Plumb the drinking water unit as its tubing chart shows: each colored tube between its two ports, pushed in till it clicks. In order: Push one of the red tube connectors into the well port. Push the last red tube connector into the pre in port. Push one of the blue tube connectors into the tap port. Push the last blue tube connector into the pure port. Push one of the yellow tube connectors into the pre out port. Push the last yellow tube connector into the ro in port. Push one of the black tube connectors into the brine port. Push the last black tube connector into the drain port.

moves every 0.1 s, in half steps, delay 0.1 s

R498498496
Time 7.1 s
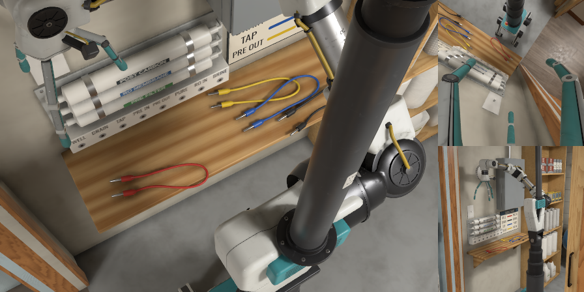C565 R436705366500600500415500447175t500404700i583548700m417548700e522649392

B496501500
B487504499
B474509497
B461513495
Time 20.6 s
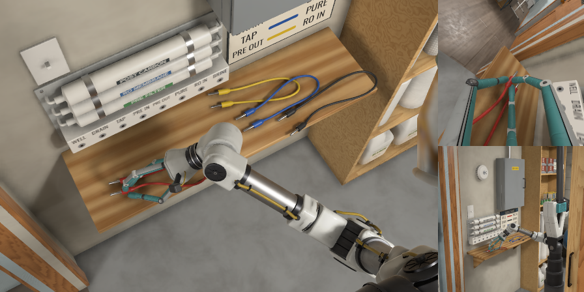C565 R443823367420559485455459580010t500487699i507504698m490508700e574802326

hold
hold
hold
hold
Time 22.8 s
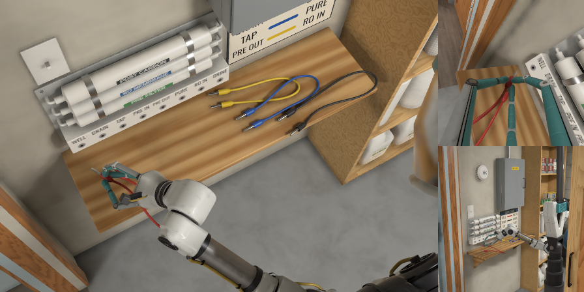C565 R431811370428554543535476590010t500487699i507503698m490508700e551807289

R471474498490548507500t500506498i496499499m507494497e457484506
R471476498490548507500e451480508
R471478500492546506500e448478512
R474482501493540505500e450476511
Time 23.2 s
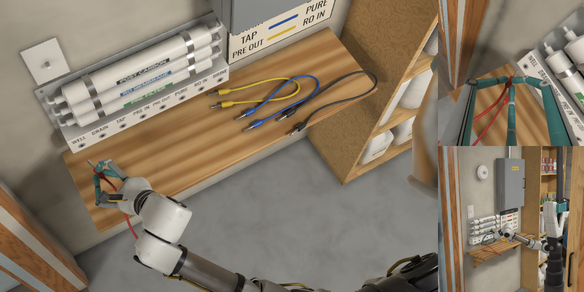C565 R427807371439555557559483579010t500487699i507504698m490508700e544805289

R479486503495532502500e460478513
R484490503496522502500e473484518
R490494502e487490521
R494498501e497496517
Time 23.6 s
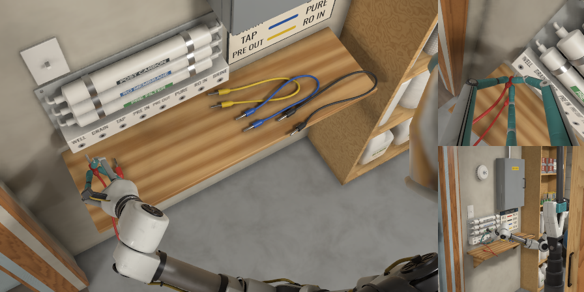C565 R425805372449556565572487568010t500487699i507504698m490508700e537801291

Re500500511
hold
hold
hold
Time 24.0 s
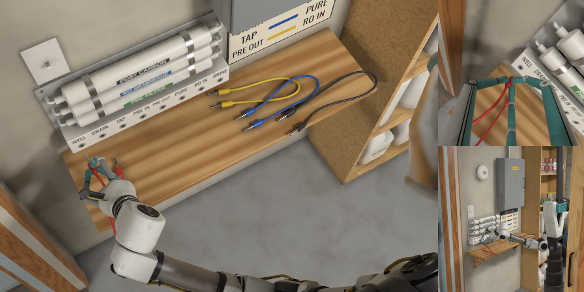C565 R424805373450556566573487567010t500487699i507504698m490508700e536801293

hold
hold
hold
R498496501498500501500
R496496506497502499500e493494514
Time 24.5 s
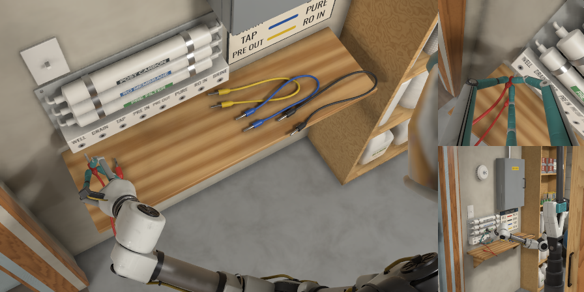C565 R424805373450556566573487567010t500487699i507504698m490508700e537801293

R493494510497502497500i497498499m508493496e490490522
R492494512497502497500e488490527
R492492512495500498500e487490525
R491492510495500498500e489490525
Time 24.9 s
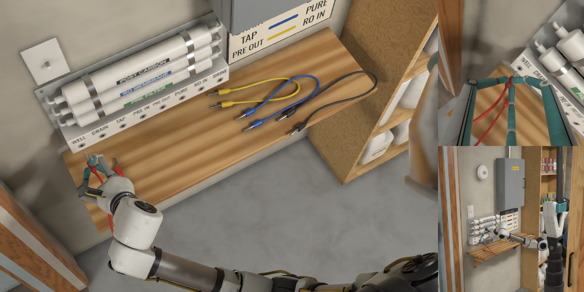C565 R423805374451558565573487567010t500487699i507504698m490508700e535800295

R491492510e489488525
R493494510497502497500e489488525
R493498510e494492527
R494502511e500494530
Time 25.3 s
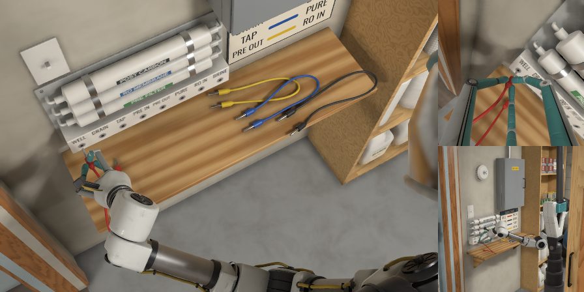C565 R422804376452560564573488567010t500487699i507504698m490508700e534798299

R496504511e506496532
R496506511e508496534
R495502509e506494532
R495500509e506494532
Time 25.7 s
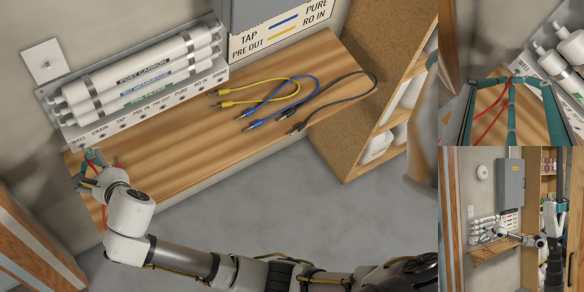C565 R421805378452560564574488567010t500487699i507504698m490508700e534797304

R492496508e504492533
R493496510e504492533
R493498510e501492528
R493498510
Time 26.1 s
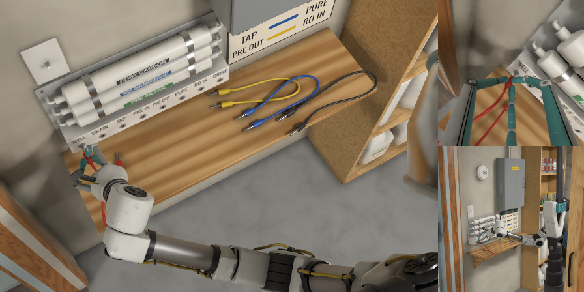C565 R420805380452560564574488566010t500487699i507504698m490508699e535796309

hold
hold
Rt500507498i496497499m510493496
Rt500508497i495497498m511492495
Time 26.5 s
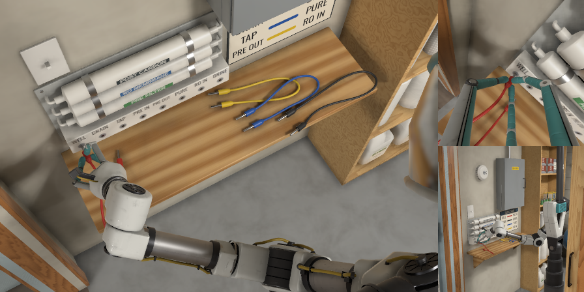C565 R420805381452561564574488567010t500487699i507503698m489508699e535796311

Rm512492495
hold
R498498501501500502500t500505499i497498499m506496498
R498498501503500503500t500501500i499500500m501500500
R499500498509502505500t500499500i501501500m499500500
R502504495517504510500t500498500i502501500m499501500
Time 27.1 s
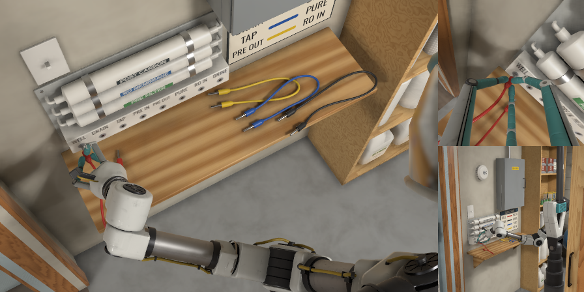C565 R420805381452560564574488567010t500486699i506503698m489509700e535796311

R505508487524504514500t500497500i503502501m498501500
R509512481529506516500t500497500i503502500m497501500
R509512476531506517500t500497500i503502500
R509514472531506517500t500499500i504502500
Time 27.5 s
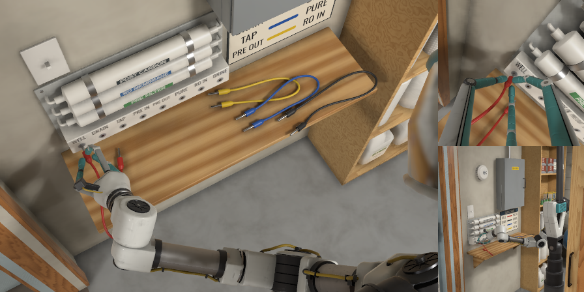C565 R421806381450548572577485563017t500483699i509505698m486510700e539799309

R510514474532506519500i504502501m499500500
R507514477532506519500i504502501e535514500
R503512483529504516500i503502501
R500506491523502512500m499499500
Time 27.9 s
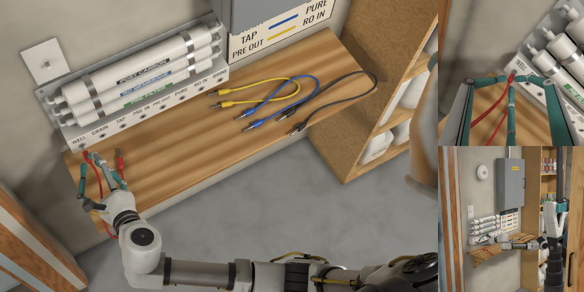C565 R422807378449529581581483557021t500482699i514508699m485510700e545803306

R498502495t500504500i497499501m504496500
hold
R498498501503500501500t500504500i496498500m505497500
Rt500504500i496497500m504498500
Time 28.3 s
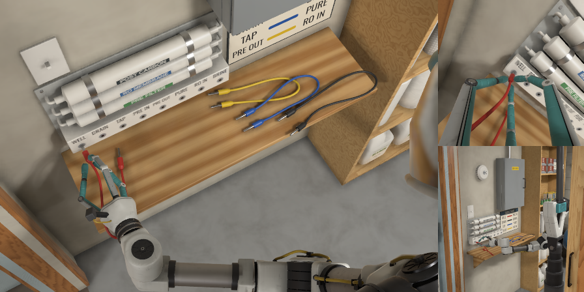C565 R422807377449521583582482555015t500486699i512507700m489506700e547803307

R498498501t500504500
R498498501t500504499i494496498m506497498
R497498503t500510496i487493494m514492494
R496496506t500516494i481489491m521488491
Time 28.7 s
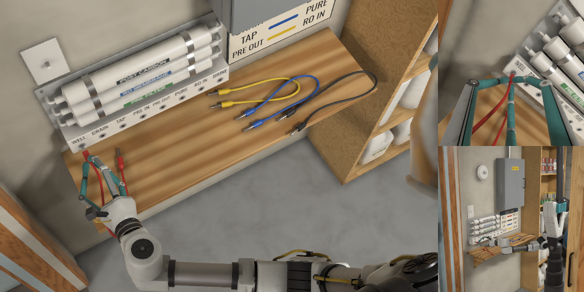C565 R422807378449521583582481555007t500489699i508505699m491505700e547803308

R494496507t500514495m519489492
R492496512t500511496i486492494m516491493
R489496516t500512496i485491494m517490493
R488496518t500513495i484490493m519489492
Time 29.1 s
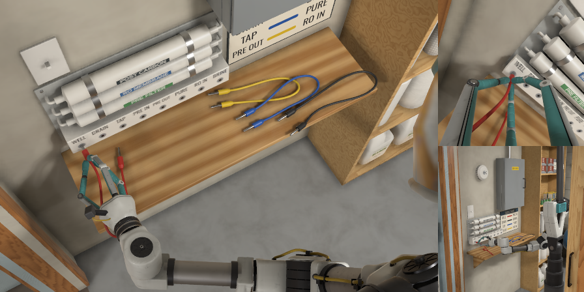C565 R421807379449520583582481555005t500490698i507504698m492505699e547802308

R488496518t500514495i482490492m520488491
R489498520t500516494i481489491m521488490
R487498525i480488491m523487490
R486498528t500517493i479487490m524486489
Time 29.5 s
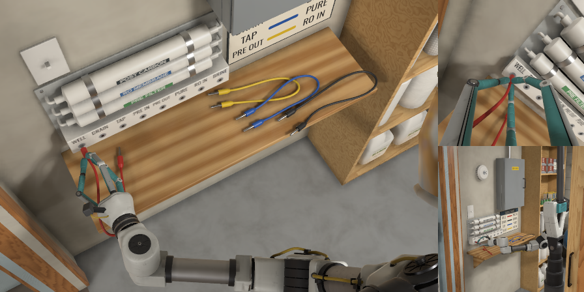C565 R420807380449521583582481555005t500491698i506504698m492505699e546802309

R485498526
R487498521
hold
hold
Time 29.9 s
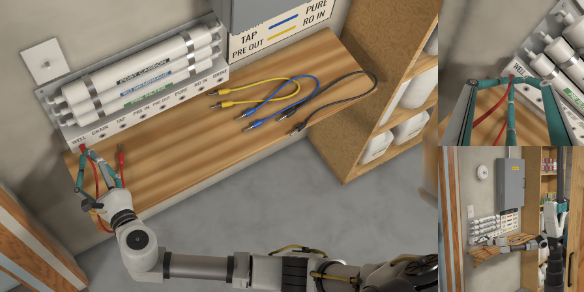C565 R419807382449521583582481555005t500491698i506504698m492505699e544801310

hold
R490498517
R491498515t500517494
R495498509t500510496i487492494m516491493
R500498500t500498500i501500499m501499498
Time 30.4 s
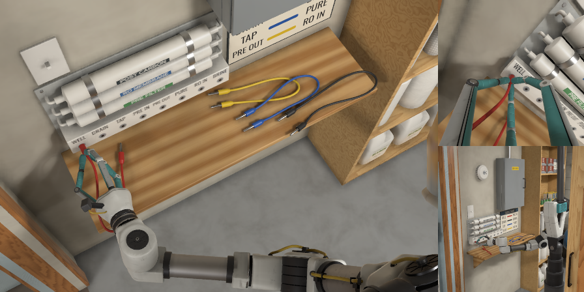C565 R419807382449521583582481555005t500490698i506504698m492505699e544801310

R501496497t500491502i510505502m492504501
R503492492t500491502i511506502m491506501
R507480486t500492502i510506503m491506502
R513470481499502498500t500498500i503502500m497502500
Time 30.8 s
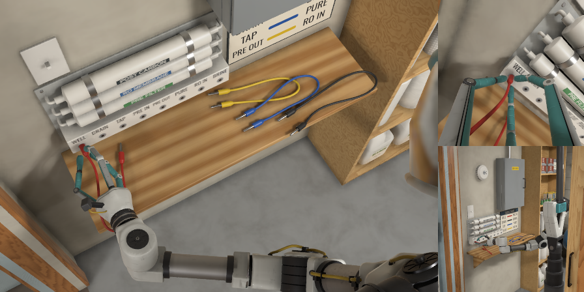C565 R419806382449521583582481555023t500482700i515509699m484509699e544801309

R523464483496506495500
R533464490491510491500i499500500m501499500e495502485
R548474499486518482500e489500481
R562486507483524477500
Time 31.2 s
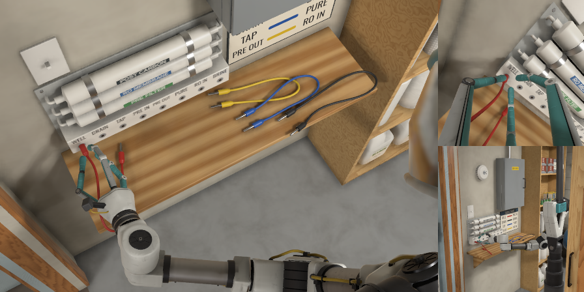C565 R423801380452525584583480553026t500481699i517510699m483510699e545802307

R572498514479528472500
R577506516477530468500
R573514518475530469500
R566526517475530469500e460482494
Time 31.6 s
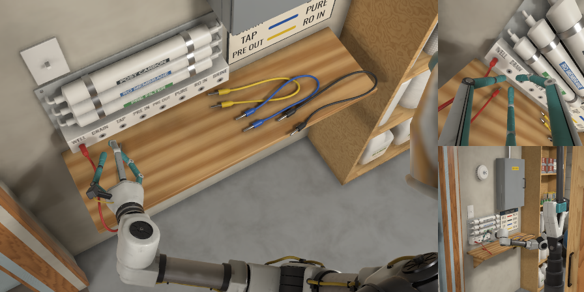C565 R436802383470540586586473543026t500481699i517510700m483509700e542802303

R549544516478528470500e464478518
R531560515480526474500e464474527
R509570511484522479500
R489570500488518483500
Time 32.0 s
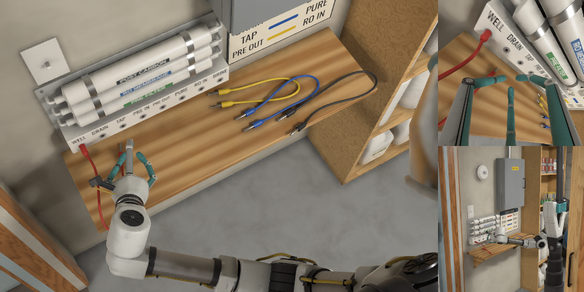C565 R445811386490554584587464533026t500481699i517510700m483509700e537799304

R468558488491512489500e451466508
R455540478e452464515
R452524475497504497500e457466510
R456512474
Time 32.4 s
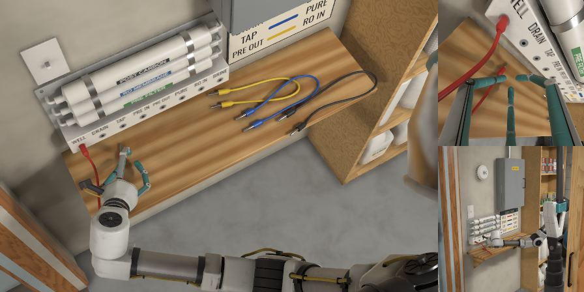C565 R441821384499558581587460529026t500481699i517510700m483509700e529794305

R464504479
R475500483
hold
R494498496500498500500
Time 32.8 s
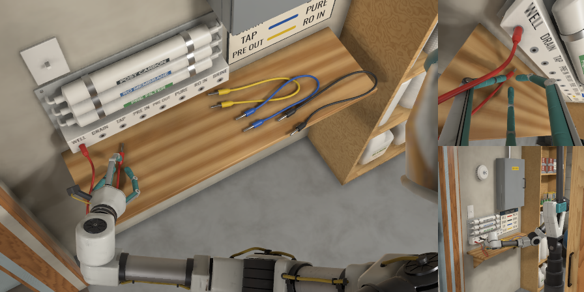C565 R436822381501559581587460529026t500481699i517510700m483509700e523790305

hold
hold
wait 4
R502498499
hold
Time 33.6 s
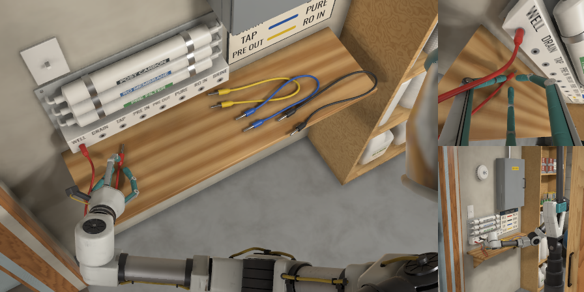C565 R435822381500559581587460529026t500481699i517510700m483509700e523789305

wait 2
R501498506
R502502514497500499500e499492522
R501506528496500500500e499488538
R501510537494500501500e498486540
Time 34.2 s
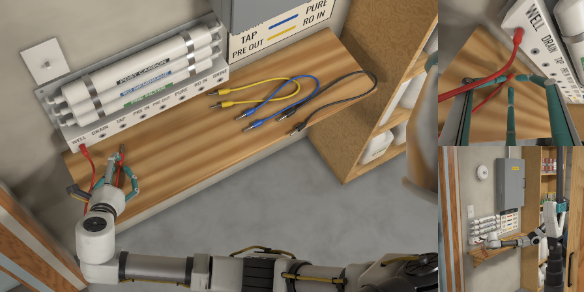C565 R435822383500559581587460530026t500481699i517510700m483509700e523789306

R501516537
R500518530496500500500
R502516519
R500512511
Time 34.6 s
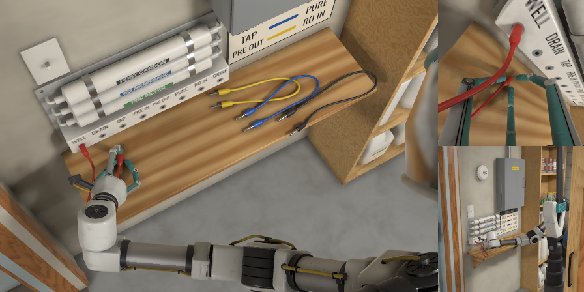C565 R435825388500561579587460531026t500481699i517510700m483509700e523788311

hold
R500506500t500502500i497498500m503499500
Rt500505500i495497500m505498500
R501504497m505497500
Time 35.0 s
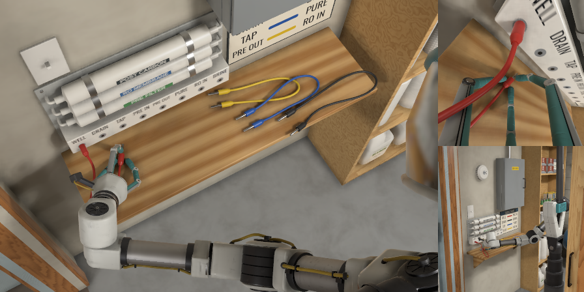C565 R435827389500562579587461531023t500482699i515509700m485509700e523787311

R501504497t500504500i495497500m504497500
Rt500500501i499499500m501499500
Rt500504499i494496498m506496498
Rt500507498i492495497m510494497
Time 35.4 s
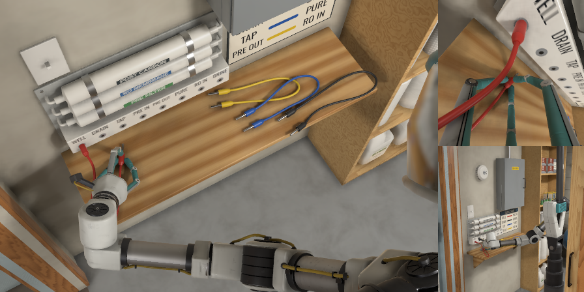C565 R435827389500562579587461531014t500486700i510506700m488508700e523787311

R502504499m509493496
R502502499
R502498499i494497498m508493497
R502492499
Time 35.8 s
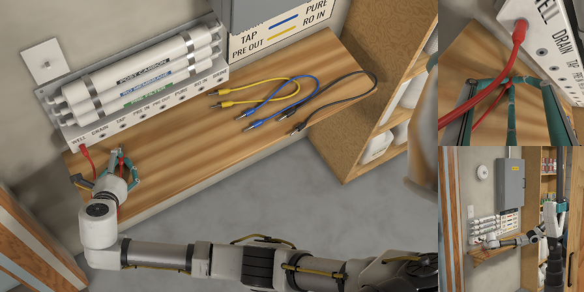C565 R435828389500561579587461531010t500487699i508504699m490508700e523787311

R502484495
R500476491i496498498m507494497
R499470478t500504499i497499499m506495498
R500468470
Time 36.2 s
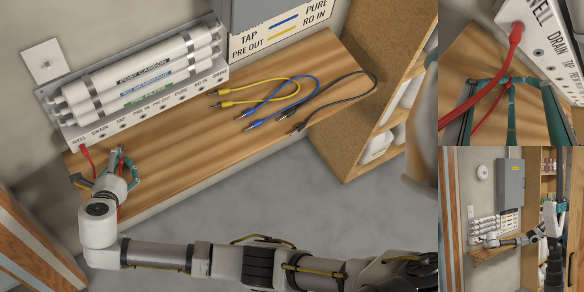C565 R436825389500562579587461531010t500487699i507504698m490508700e523787311

R499472468
R499478474
hold
hold
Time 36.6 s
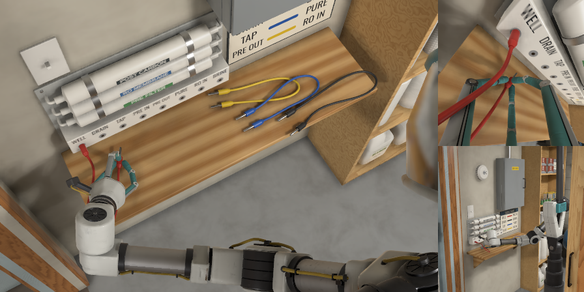C565 R435822384500562579587461531010t500487699i507504698m490508700e523788309

hold
R501496497
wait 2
R501490497500496500500
R504482498503492501500
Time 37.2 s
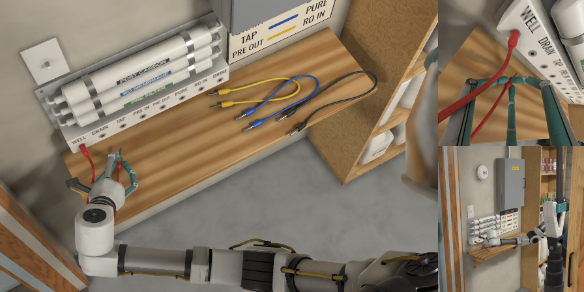C565 R435821384500562579587461531010t500487699i507504698m490508700e523788309

R512468501503482501500
R524458505503474503500
R543452509504464505500e592548536
R561452515506458504500e620554543
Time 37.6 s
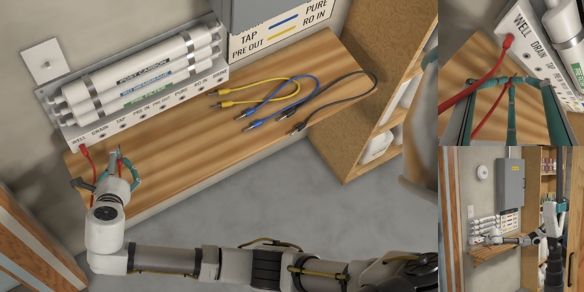C565 R437816385491561579583461539010t500487699i507504698m490508700e528791310

R579456520506454504500e642552549
R589460524506452504500e653544548
R593464527506454504500e659532548
R590468526506456504500e654520548
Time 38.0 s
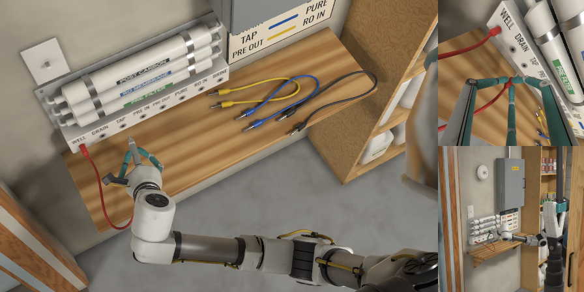C565 R448810388470558576572462558010t500487699i507504698m490508700e549800318

R576474523506462504500e634508541
R557480521505470502500e608500535
R535488515503480503500
R517492510503488501500
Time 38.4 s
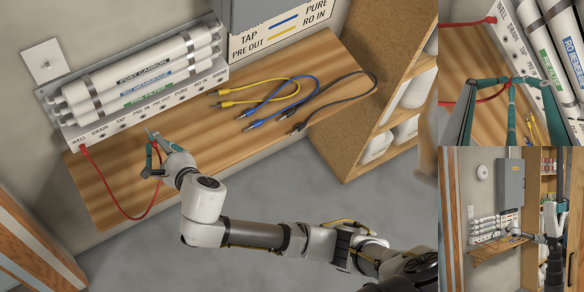C565 R459806392453555569559461571010t500487699i507504698m489508700e572802325

hold
hold
hold
hold
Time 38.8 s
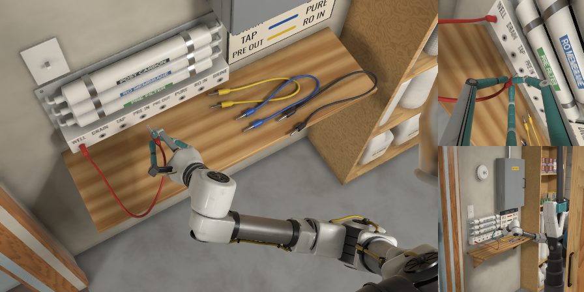C565 R460805393451554568557461572010t500487700i507504698m489508700e577802326

R501498497
hold
hold
R499498498
R498498501
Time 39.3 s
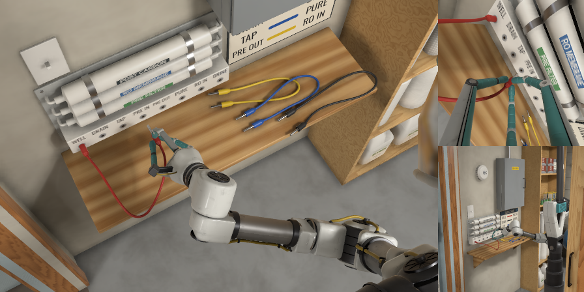C565 R460805393451554568557461572010t500487700i507504698m489508700e577802326

R495498504
R494496507
R493496510
R491496510
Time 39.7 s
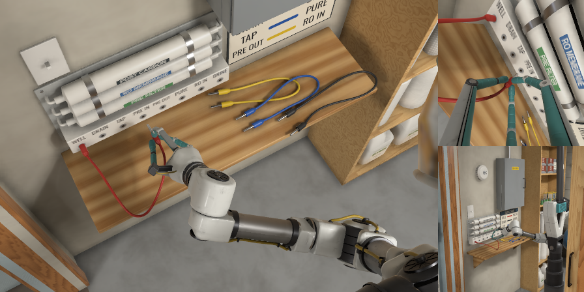C565 R460805394451554568557461572010t500487700i507504698m489508700e576802327

R491496510
R491496510
R491496510
R492496512
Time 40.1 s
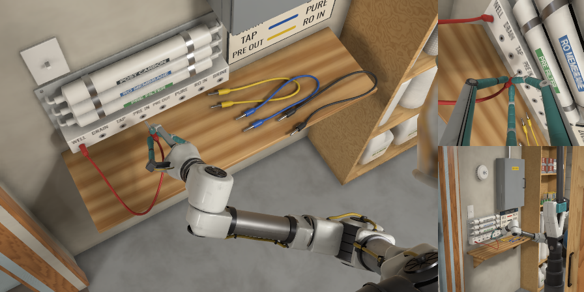C565 R459805396451554568557461572010t500487700i507504698m489508700e575801328

R494498511
R494500511
R496504511t500505498i498498499
R496504511
